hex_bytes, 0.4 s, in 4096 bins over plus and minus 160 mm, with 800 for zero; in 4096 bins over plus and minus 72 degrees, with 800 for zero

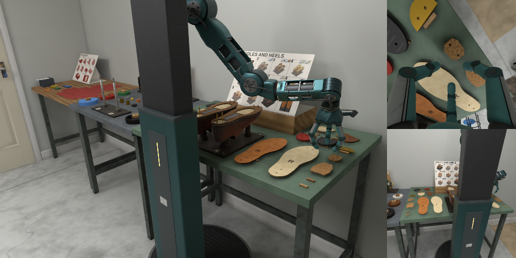R 479 487 1040, 0 100 0, -48 0 -88, 54, tips 0 -35 153, 30 18 153, -30 18 153. Base. Camera 553, -2 35 94, 100 6 0

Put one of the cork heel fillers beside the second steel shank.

87D7B781A80080181DA1E800800800800800800800800800800800800
